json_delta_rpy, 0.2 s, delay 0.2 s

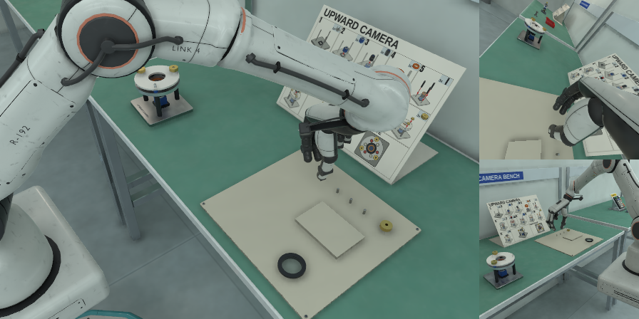R 669 -170 90, 0 0 -100, 49 87 0, 36, tips 21 38 177, 33 95 178, 9 95 178, -14 57 93, -30 55 84. Camera 101 -565 720, 48 56 -68, 76 -65 0

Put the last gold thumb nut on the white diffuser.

{"arm": {"position": {"x": 8.6, "y": -47.5, "z": -6.7}, "rotation": {"roll": 0.3, "pitch": -0.2, "yaw": -2.6}}}
